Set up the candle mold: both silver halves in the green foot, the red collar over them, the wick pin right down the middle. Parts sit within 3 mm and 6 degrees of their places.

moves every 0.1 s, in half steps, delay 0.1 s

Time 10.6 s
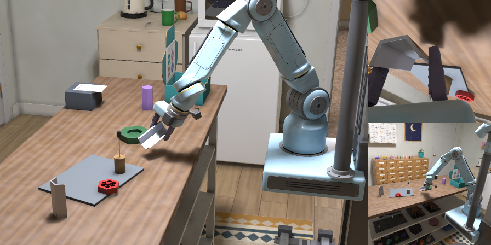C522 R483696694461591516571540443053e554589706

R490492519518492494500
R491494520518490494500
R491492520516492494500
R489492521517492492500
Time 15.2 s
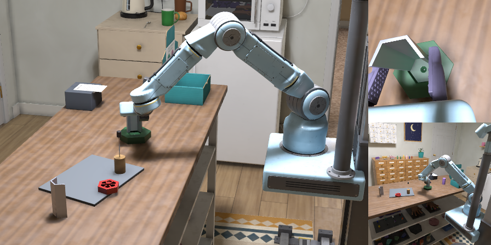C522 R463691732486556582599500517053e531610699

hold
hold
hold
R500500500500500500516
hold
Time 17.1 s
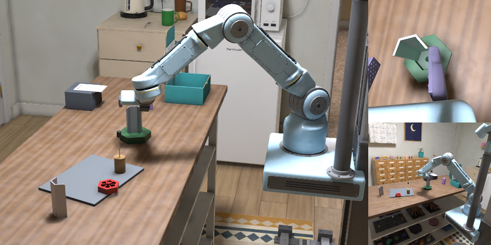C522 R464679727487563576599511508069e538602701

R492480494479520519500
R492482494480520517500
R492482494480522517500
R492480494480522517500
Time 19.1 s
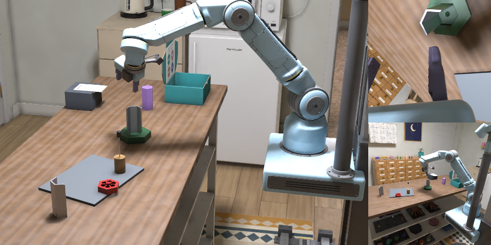C522 R458665721493590542573534441069e539597711

B500529500
B500538500
B500546500
B500553500
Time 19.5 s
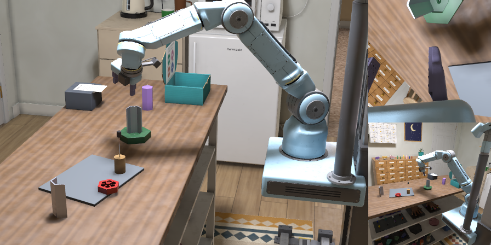C522 R455665708493590542573534441069e536597696

B500559500
B500562500
B500564500
B500565500
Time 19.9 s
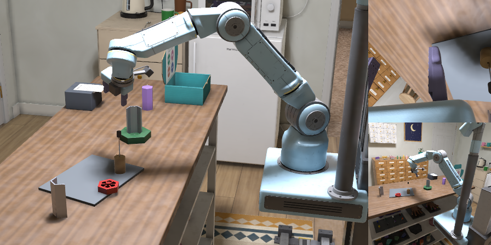C522 R450665682493590542573534441069e531597669

B500564500
B500563500
B500559500
B500554500
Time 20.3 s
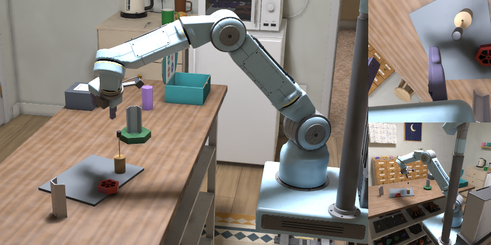C522 R444665651493590542573534441069e525597642

B500547499
B500539499
B500531500
B500522500
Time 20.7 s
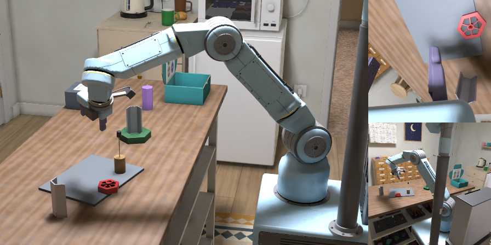C522 R440665634493590542573534441069e522597625

B500512500
hold
hold
hold
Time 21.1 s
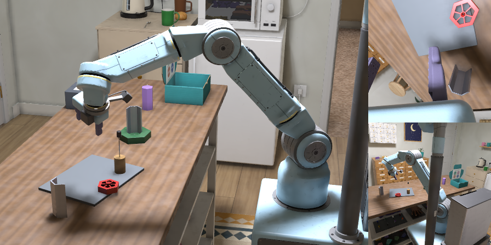C522 R440665631493590542573534441069e521597622

hold
hold
R494506489495506502460
R485512474491514505460
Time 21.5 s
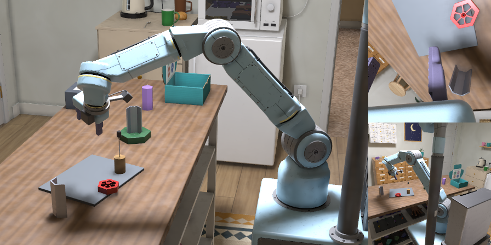C522 R439665630493591541572533439068e521598622

R476520459487520505460
R470526448482526507462
R467528445479530509500
R468528443480530507500
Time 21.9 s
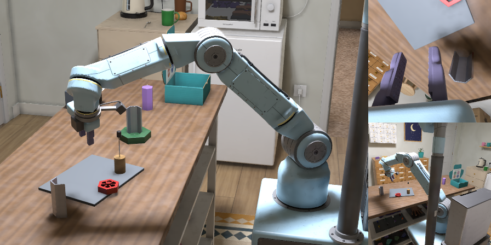C522 R433670620495595530557528423020e514604620

R467528440480530507500
R467530440481532505500
R467528440479532504500
R467528440480532502500
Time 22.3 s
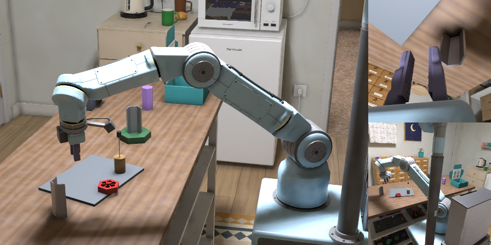C522 R426676607497599516536516408020e506614616

R468528443480532500500
R469526446480530500500
R475522457485524500500
R483514469489516500500
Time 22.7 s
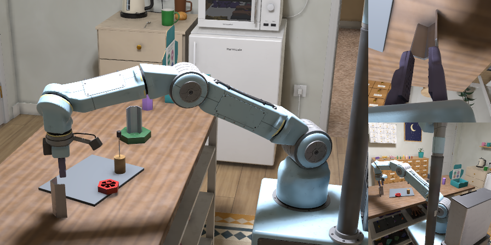C522 R419682594500600502513502401020e499626614

R492506483494508500500
R498502495
R500500500
hold
R500502500
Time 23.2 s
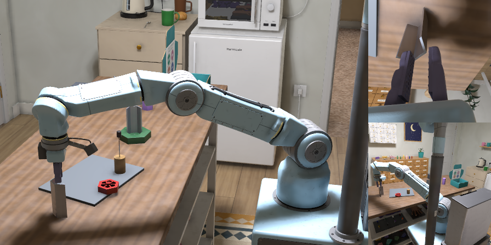C522 R419683593500600500511500401020e498629613

R501512503
R500524504500502500500
R500538504
R500548504
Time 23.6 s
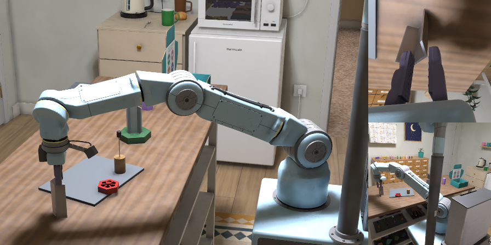C522 R419687594500600500510500401020e498629614

R500542504
R500528504500500500480
R501512503
R499504502
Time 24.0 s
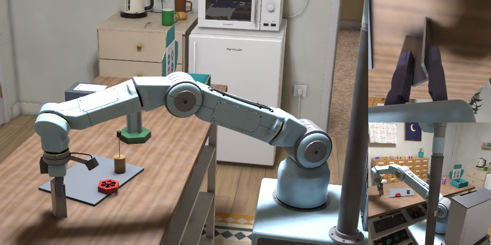C522 R419695594500600500510500401012e497630614

R499500502
hold
hold
hold
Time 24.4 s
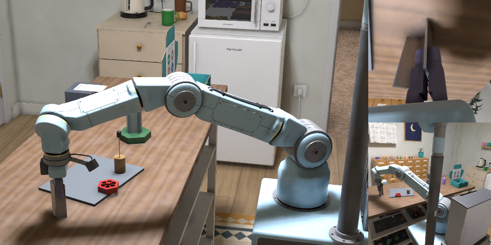C522 R419695595500600500510500401003e497630614

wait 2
R500482500
R502464501
R505446509500498500500
R508440523500494500500
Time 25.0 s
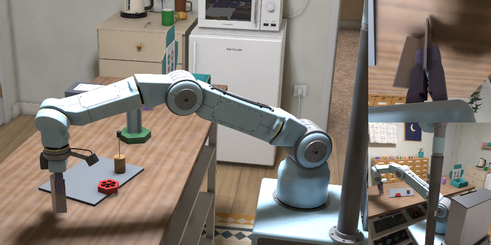C522 R419686596500600500511500401003e498628615

R516448550500488500500
R527464574500482500500
R535476591500476500500
R538482596500474500500
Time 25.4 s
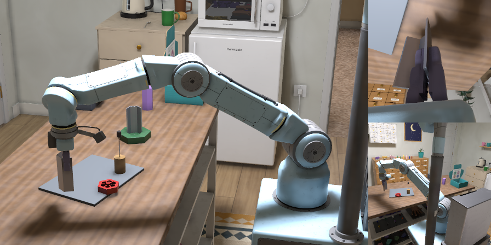C522 R424679610500600500524500403003e504615624

R539484599500474500500
R540484601500474500500
R540484601500474500500
R538484601500474500500
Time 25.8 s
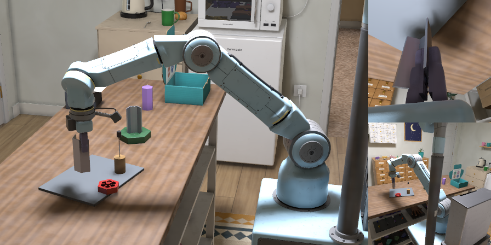C522 R433676632499600500543500410003e512605637

R539484599500474500500
R539484599502474501500
R538484601502476501500
R537484598500476500500
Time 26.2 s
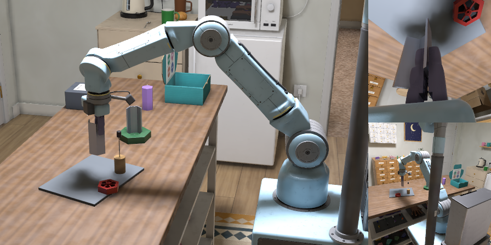C522 R441672654499600500560501420003e519598648

R537484598500474500500
R538484601501474498500
R538486601501474498500
R539486599500474500500
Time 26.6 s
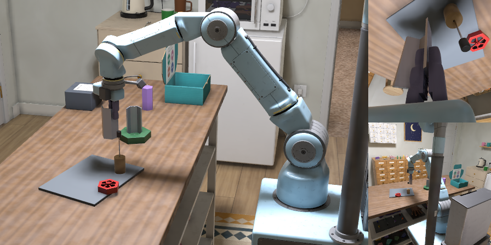C522 R448669677500600501574501433003e525596659

R539484599500474500500
R539484599500474500500
R536486600500474500500
R537486598500474500500
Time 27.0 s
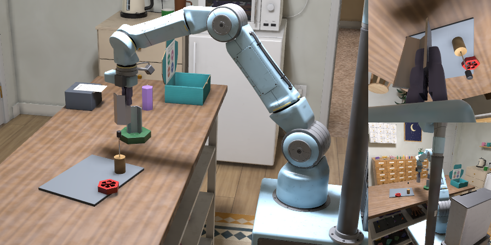C522 R457666698500600500586500449003e530595669

R536494595500476500500
R532506583500478500500
R524534560502484501500
R514560539502490501500
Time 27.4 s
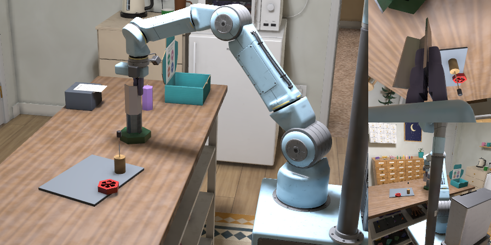C522 R463668717500600501593501463003e533598678

R502564525
R498556525
R496536524
R495514522
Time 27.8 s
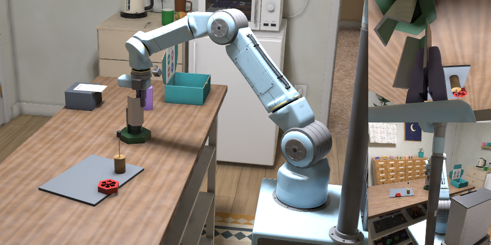C522 R463680722500600501594501465003e530603683

R497502512
R500500504
hold
hold
R498512506
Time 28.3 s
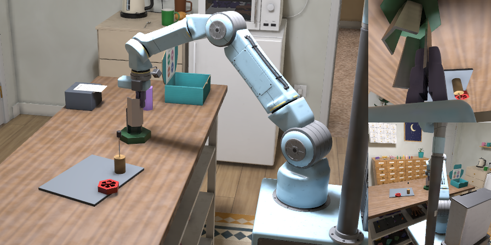C522 R463680724499600501594501465003e530604684

R495526511498498499500
R495534513
R495530511
R498522506
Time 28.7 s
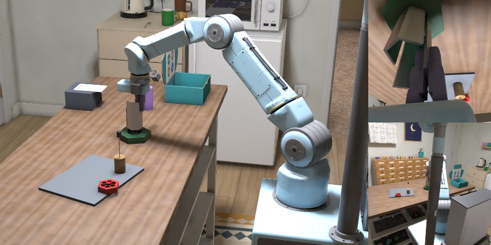C522 R462686726500600500594500466003e527607687

R499516502
R500516500
R500518500
R500514500
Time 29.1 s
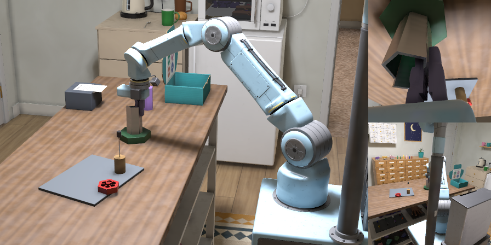C522 R462690727500600500594500466003e527609688

R500508500
R500504500
hold
hold
R503502499500500500510
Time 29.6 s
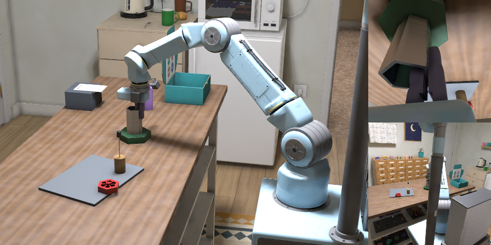C522 R462691727500600500594500466003e526609688

R505500498500500500508
hold
hold
hold
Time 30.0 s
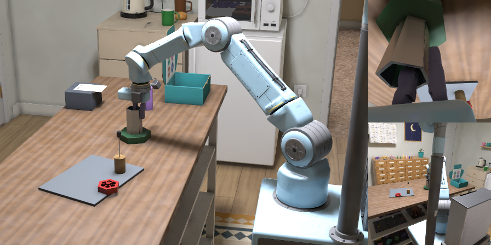C522 R462691726500600500594500466014e527609688

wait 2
R500486500
R501470498
R499454493499502502500
R497448481500504500500
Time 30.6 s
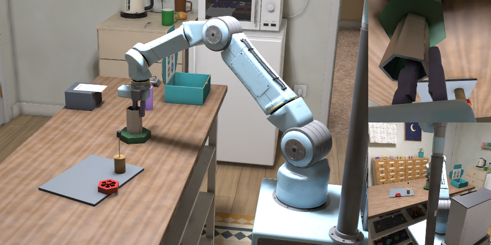C522 R462687726500600500594500466014e528606687

R495452456500508500500
R489466433500514500540
R486478414498518499540
R486486405498520499540
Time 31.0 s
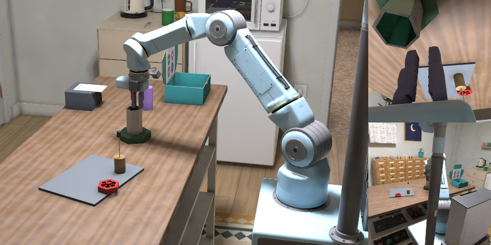C522 R461678715499600500591501458021e530600678

R486488401500520500540
R484486400500520500531
R486486401500522500500
R486486401500522500500
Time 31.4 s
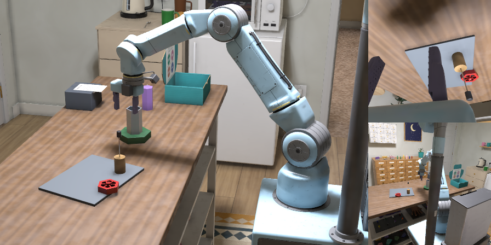C522 R458675693499600500583500445072e530594666

R486486401501520498500
R486488401501520498500
R486490401500520500500
R485494402500520500500
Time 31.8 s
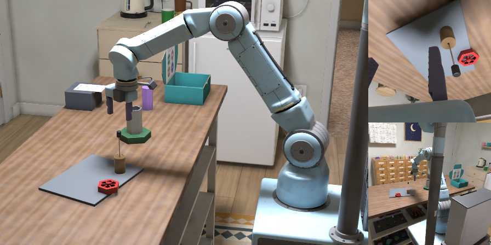C522 R455672668500600500572501431072e530591655

R486506405498520499500
R487520408498518499500
R487540417500516500500
R487558423500516500500
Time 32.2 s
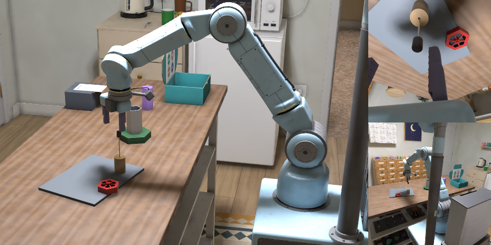C522 R453675650500600500563500422072e527592646

R488566425500516500500
R490568426500516500500
R489568428500514500500
R489566433500514500500
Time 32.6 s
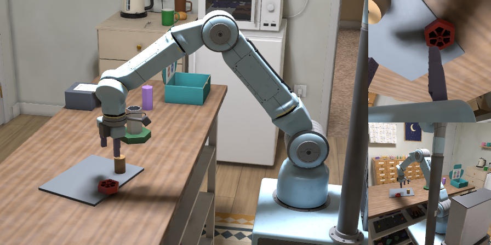C522 R450689634500600500553500415072e519597638

R493552445500512500500
R495536461500508500500
R497518481
hold
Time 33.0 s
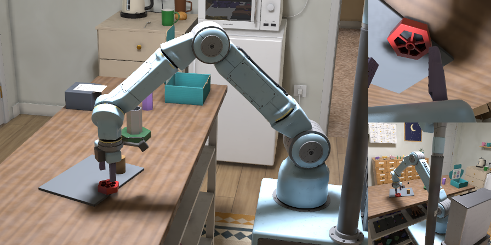C522 R449700623500600500546500411072e515602633

hold
hold
hold
R500508500
R502518501
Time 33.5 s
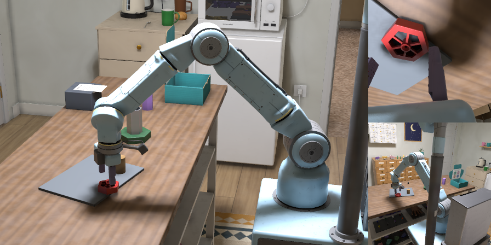C522 R449701623500600500547500412072e514602633

R501530503
R500534504501500503500
R501530503
R499520502500500500460
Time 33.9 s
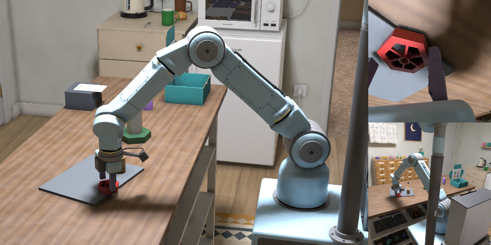C522 R449707624499600500547501412072e512604633

R497508503500500500460
R498502504500500500460
R499500502500500500460
R500500500500500500490
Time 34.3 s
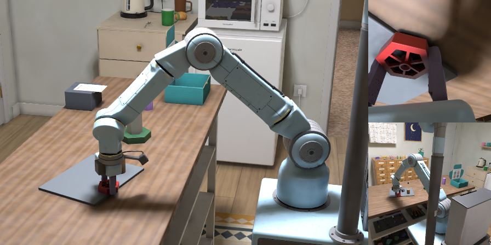C522 R449708624499600500547501412055e511605633

R500500500500500500490
R500500500500500500490
hold
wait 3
R501482503
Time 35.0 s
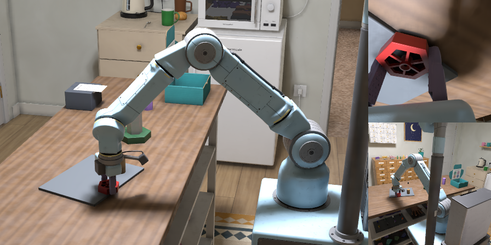C522 R449708624499600500547501412055e511605633

R501460507
R502432516
R502414525500502500500
R504402532500504500500
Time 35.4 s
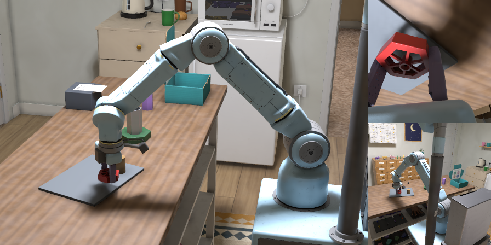C522 R449695627499600500546501411055e517599635

R504400536498504499500
R503408545498504499500
R505420554500504500500
R509446571501506498500
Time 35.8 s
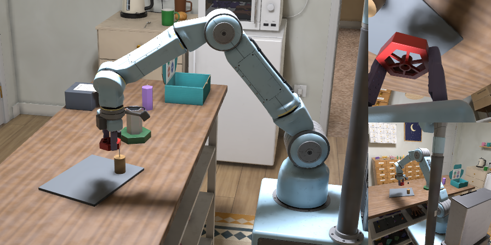C522 R450675637499600500543501410055e526592640

R510472589501508498500
R508490603500510500500
R511498607500510500500
R513506608500510500500
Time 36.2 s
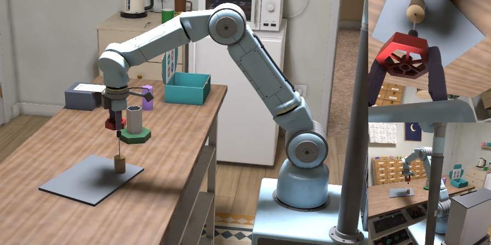C522 R452671658500600500537500407055e528591648

R513510608500510500500
R511512607500510500500
R511514607500510500500
R511516607502510501500
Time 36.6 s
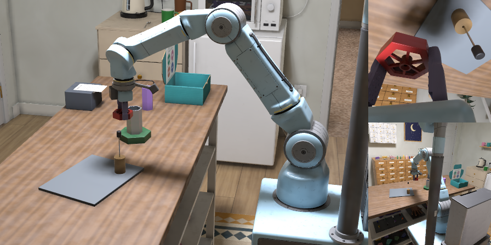C522 R454673682500600500530500404055e527594658

R513516608502510501500
R512516605500510500500
R511516607500510500500
R511516602500510500500
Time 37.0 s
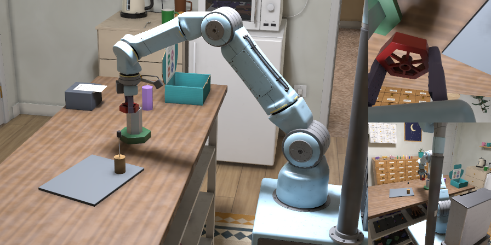C522 R457677709500600500521500402055e525600669

R511516592500508500500e487532542
R507516566500506500500
R503514538
R503508519502502501500
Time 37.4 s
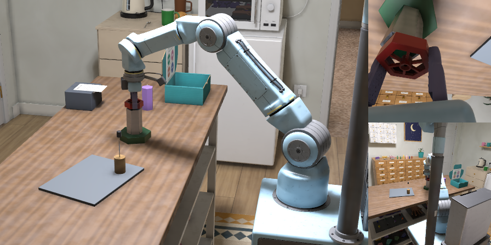C522 R458680721500600500518500402055e522605677

hold
hold
R497506501
R495510502
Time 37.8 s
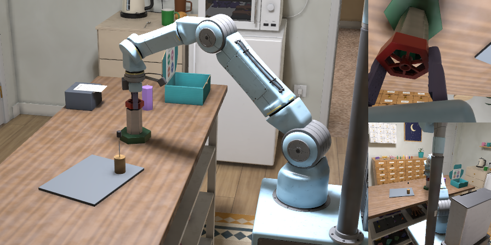C522 R458681722500600500517500401055e522606677

R497512501
R500510500
R500514500
R500518500
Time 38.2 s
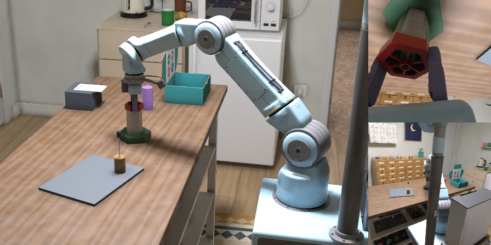C522 R457684722500600500517500401055e521607678

R500516500
R500510500
hold
hold
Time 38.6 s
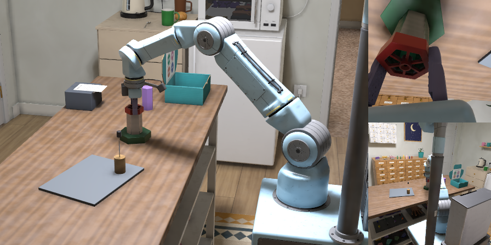C522 R457686722500600501517501401055e521607678

R499502497500500500513
R500500496
hold
R501498498
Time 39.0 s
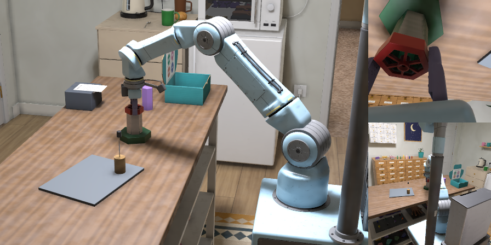C522 R457686721500600501517501401068e521607678

hold
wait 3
R500486500
R500470496
R498460480
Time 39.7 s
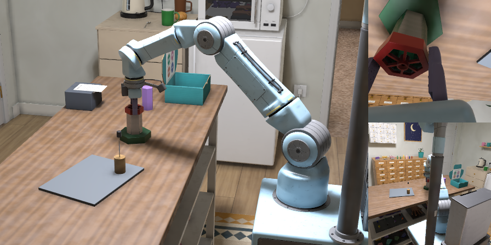C522 R458683721500600501517501401068e522606677

R495462456500502500466
R492470431
R490480411500504500500
R487486401500506500500
